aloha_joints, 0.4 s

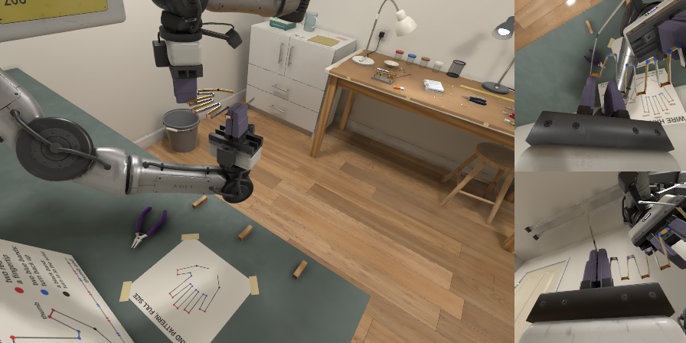R joints 42 -8 -75 47 41 108 44, 474 87 369, 0 0 100, -98 -18 0, 0. L joints 78 29 -85 128 82 -96 -26, 361 66 375, 0 0 -100, 83 -56 0, 18. Torso joints 609. Camera 760 -288 632, -40 65 -65, 81 58 9
[1.366, 0.515, -1.480, 2.236, 1.427, -1.669, -0.462, 0.19, 0.731, -0.135, -1.318, 0.824, 0.715, 1.885, 0.760, 0.00, 0.609]

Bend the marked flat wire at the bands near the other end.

[1.366, 0.495, -1.477, 2.207, 1.425, -1.671, -0.402, 0.19, 0.731, -0.134, -1.318, 0.825, 0.714, 1.884, 0.758, 0.00, 0.609]
